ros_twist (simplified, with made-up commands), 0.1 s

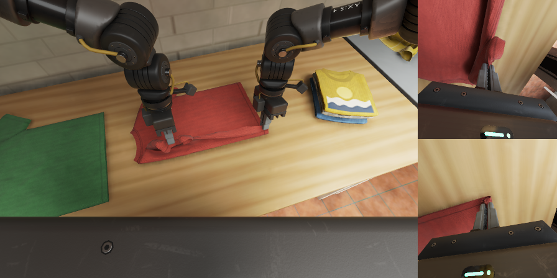R 476 -182 43, -21 -7 -98, -93 -29 22, 5. L 395 110 92, -21 -6 -98, -93 -29 22, 3. Base. Head 0 60. Camera 117 0 578, 50 0 -87, 0 -100 0

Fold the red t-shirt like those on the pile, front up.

right_twist: {linear: {x: -0.021, y: -0.005, z: 0.005}, angular: {x: 0.03, y: -0.06, z: 0.00}}
right_gripper: {position: 0.006}
left_twist: {linear: {x: -0.055, y: -0.018, z: 0.026}, angular: {x: 0.03, y: -0.12, z: 0.01}}
left_gripper: {position: 0.002}
cmd_vel: {linear: {x: 0.000, y: 0.000}, angular: {z: 0.00}}
head: {pan: 0.00, tilt: 0.00}
